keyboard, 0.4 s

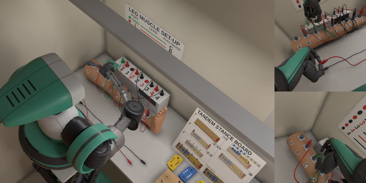R -99 1418 1146, -12 99 11, 27 -8 96, 12, tips 17 28 107, 17 66 108, 6 44 75, -10 41 66, -22 39 59. L -269 1505 1046, 25 93 -26, -73 1 -68, 0, tips 18 -35 106, 18 -56 108, 7 -44 64, -10 -41 57, -21 -41 52. Base. Camera 2420, 5 81 58, 100 -6 0

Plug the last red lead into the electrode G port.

R> a7 r28 s82 i10 j10 x1 L> d62 r43 s22 k11 q1 l11 middle 0 -1 -1 ring 0 -1 -1 little 0 -1 -1
